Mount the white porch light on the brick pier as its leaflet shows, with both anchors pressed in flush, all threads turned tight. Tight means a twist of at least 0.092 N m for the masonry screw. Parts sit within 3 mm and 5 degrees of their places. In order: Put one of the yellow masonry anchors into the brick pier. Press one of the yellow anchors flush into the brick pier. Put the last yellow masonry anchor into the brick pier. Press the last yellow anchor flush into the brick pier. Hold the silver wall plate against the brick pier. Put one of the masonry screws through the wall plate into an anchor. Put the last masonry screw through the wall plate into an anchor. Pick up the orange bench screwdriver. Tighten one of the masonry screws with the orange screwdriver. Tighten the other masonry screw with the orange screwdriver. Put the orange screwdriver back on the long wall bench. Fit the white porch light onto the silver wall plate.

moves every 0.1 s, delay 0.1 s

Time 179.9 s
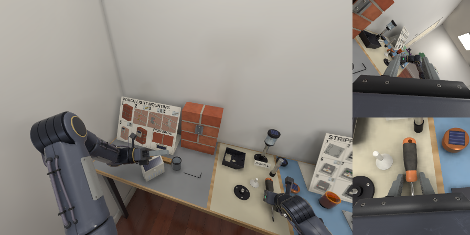C536 R613681339521579558594499467046e632653235 L490627358599485507492421439047e425566320

R490468494501498501494 L490496498488493487490
R477469500501495501500 L490498498488493487500
R464473506502491502488e502490521 L490499499489492488497
R455478510502489502500e499495527 L489500499489492488500
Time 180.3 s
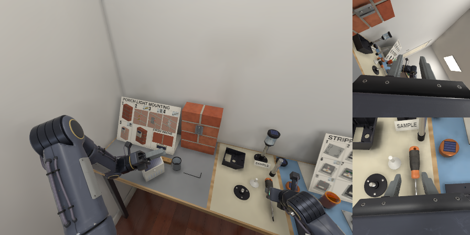C536 R606667338517578561596501472041e634648240 L486626358593469522482414453034e422570321

R452483512502488502494e496497531 L489501498488492487496
R450487514503488502500e494499532 L490502498488492487500
R450490515503488503494e492499533 L490503498488493488497e487515502
R449492516503488503500e490499534 L490503499488493488500e481518498
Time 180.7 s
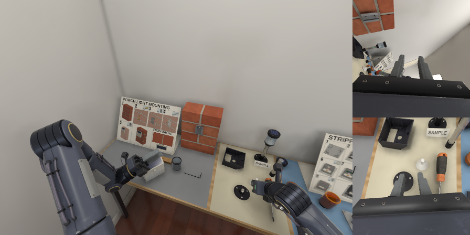C536 R585661344503576565599505490022e632646254 L482627358582458539471411466027e417576323

R449493516503487502495e487500535 L489504499488492487497e479520498
R450494516503488502500e485501535 L489504499489492487500e478521496
R449495516503488503494e483502534 L490504499489492488497e481520496
R450497516503488502500e481502533 L490505499488493488500e484519497
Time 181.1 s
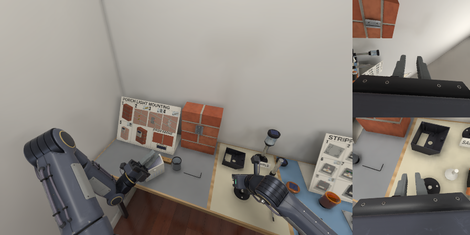C536 R563658351488573567599508508011e626646269 L477628358568452556457413478021e408584321

R450498517503488502496e479502532 L490506499488493487496e481522495
R449499517503488503500e478502531 L490507499488492487500e483522496
R451499517503488503495e477503528 L490506499489492488497e486521496
R451500517503488502500e475503528 L491506499488492488500e484522494
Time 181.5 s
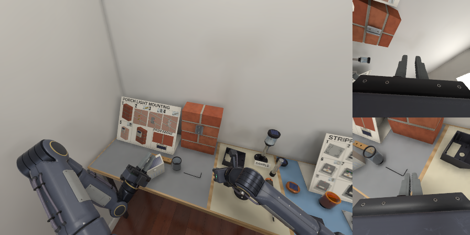C536 R541657359474570566596511526000e616647283 L473631358551453572443419487014e401594319

R451500517503488502500e474502526 L491508499488493488497e482525490
R451502517503488503500e473503524 L491508499489493488500e486524492
R451503518503488503500e472503523 L490508499488492488500e490522495
R452504518503488502500e475494522 L491508499488492488500e488524492
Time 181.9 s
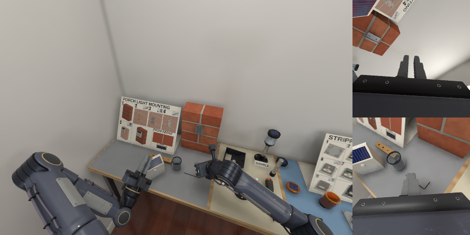C536 R519659367459566563589513544000e604648294 L469635358533459585429429493011e395604316

R453504518503488502500e477487521 L492509499488493488496e489526489
R455505518503488503500 L492509499489493488500
R458507518503489503500e474494517 L492509499489492488495
R460509518503489503500 L492510499488492487500e491526491
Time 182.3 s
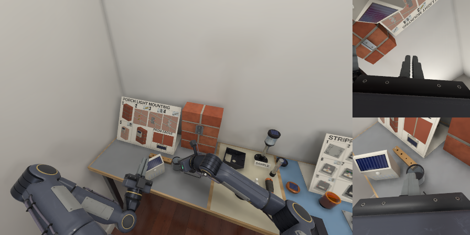C536 R498661375446563557579514560000e593644303 L465639358516470594418443496000e391614313

R467508515503491502500e477494513 L492510499488493488500e491527488
R481504508502495501500e487494508 L492510499488493488500
R495500503e496497503 L493510499488492488500
L494510498489492488500
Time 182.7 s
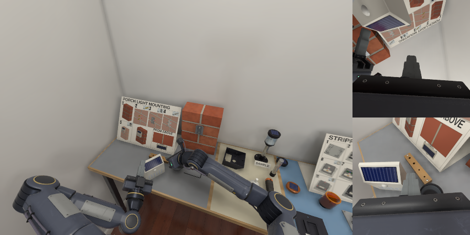C536 R487664380439560552572513568000e587642307 L461644358501487599409459495000e389624309

L494511498489492487500
L494511499489493488500
L494511499488493488500
L494511499488492488500
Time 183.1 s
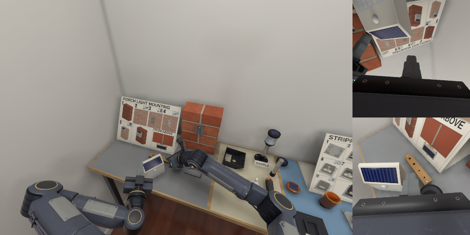C536 R487664381439560553572513568000e587641307 L458649358489505599404475490000e389630309

L494511499488492488500
L495512499488492487500
L496512498488492488500
L496512499488492488500
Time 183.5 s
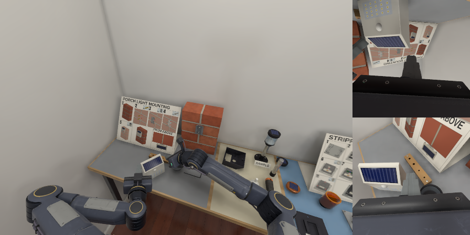C536 R487664381439560553572513568000e587642307 L455655358480526594402491481000e390637308

L496511499488492488500
L497511499489493488500
L498512499489493488500
L498512499488492488500
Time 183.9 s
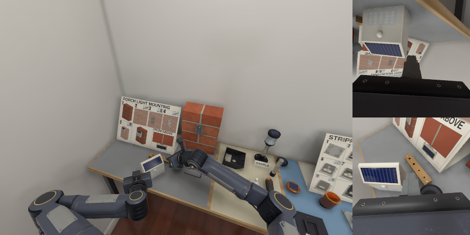C536 R487664381439560553572513568000e587642307 L454660358476546585405505471000e391644306

L498510499489493488500
L499506499494496493500
hold
hold
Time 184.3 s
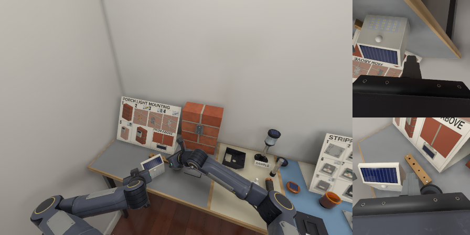C536 R487664381439560553572513568000e587642307 L453664358477560577409514462000e391647305

L501499499500500500500
hold
hold
R499505498 L501505500
R496511498e499500500 L502511502
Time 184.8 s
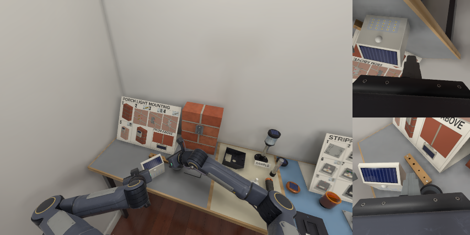C536 R486665381439560553572513568000e586642307 L453665359477560576409514462000e391648305

R495514499499499500500e499493502 L502513503
R496512499 L503513503
R497511498 L503512503
R496509497 L504508503500500500500
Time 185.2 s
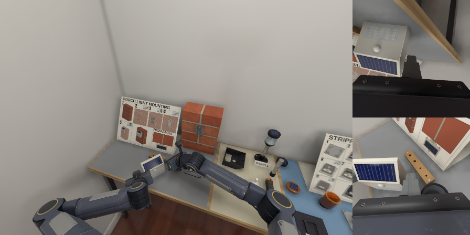C536 R484671380439560551571514569000e586641307 L454671361477560576409514462000e392651304

R496504497 L504504502
R496500496 L504501501
R496499496 L504499501
R497499496 L504499501
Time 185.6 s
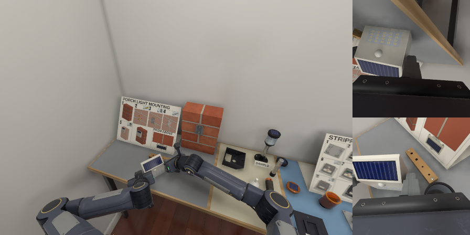C536 R483672379439560551572514569000e584642307 L455673362477560576409514461000e393651306

R498499497 L503499501
hold
hold
R498494497 L502493500
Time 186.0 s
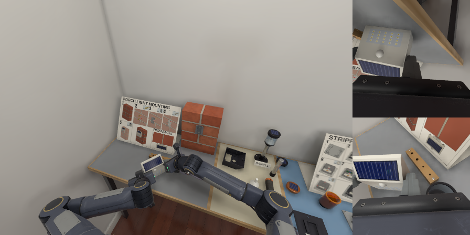C536 R483672379440560552572513568000e584642308 L456673362476560576409513461000e394652306

R498487497 L502486500
R499477497500500501500 L503478500
R501471498500501501500 L505472502501502500500
R508472500500504501500 L509472507501506500500
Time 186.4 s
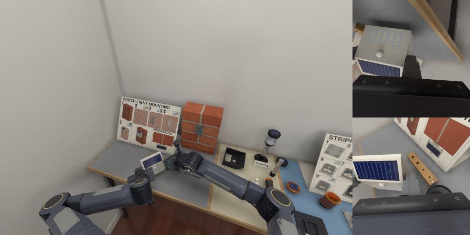C536 R483664380440560553573514567000e585637308 L456665362476560576409513461000e395648310

R514475502500507501500e505491500 L514475512501509499500
R517477503500509501500 L517477515500511499500
R519478503500510500500 L518478517501512500500
R520479503500511500500 L519479517501512500500
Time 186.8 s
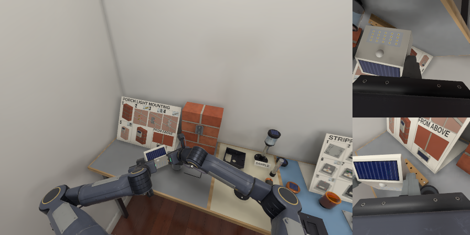C536 R491655382448560561581514556000e589632308 L462655369487561578404513475000e395642313

R520479502500511501500 L520479516501512499500e503492507
R520480502500511501500 L521480515501513499500e505493507
R520480501500511500500 L521480515501513500500e504492508
R520481501500511500500 L522480515501513500500
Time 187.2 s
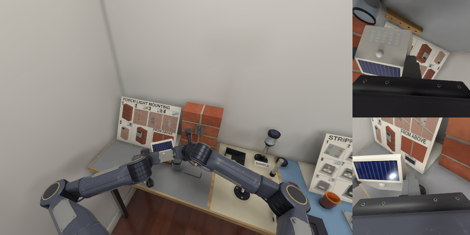C536 R500647384459560569590514541000e592627307 L469647376501561579401513491000e396637317

R521481500500511501500 L524480514501513499500
R521481500500511501500 L525481513501513499500
R521482500500510500500 L525482513501512499500
R520482500500510500500 L525482513501512499500
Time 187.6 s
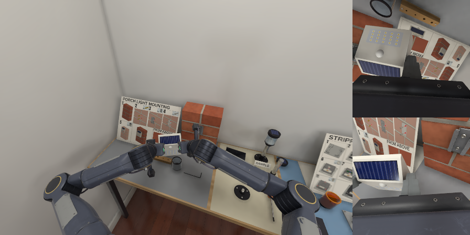C536 R510640385472560574596514525000e595622306 L478640382515561578401513508000e399633321

R521482500500511501500e503492499 L525482513501513499500
R521482501501510501500 L526481513501512499500e513495513
R521483502501509500500 L527482513501511500500e514496515
R521484504500509500500 L528484513500511500500
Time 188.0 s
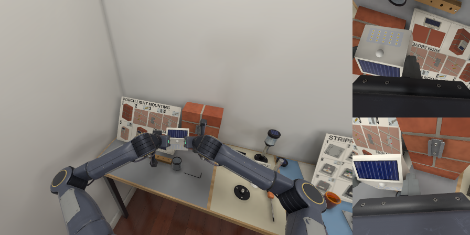C536 R520633386484560578599514510000e597618305 L488633389527561575404513524000e404630326

R521485505500509501500 L527484514500510499500
R521485506501508501500 L528485514501509499500
R522486506501507500500 L529486514501509499500
R523487508500506500500 L530487515501509499500
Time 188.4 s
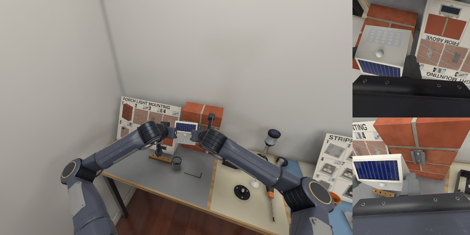C536 R530628389494560580599514497000e598614303 L499628396536561571408513536000e411626332

R523487509500506501500 L530487516501508499500e524497516
R523488510500506501500 L530487515500507499500
R522489510501505500500 L529488514500506499500
R518492509501504500500 L525492513501506500500
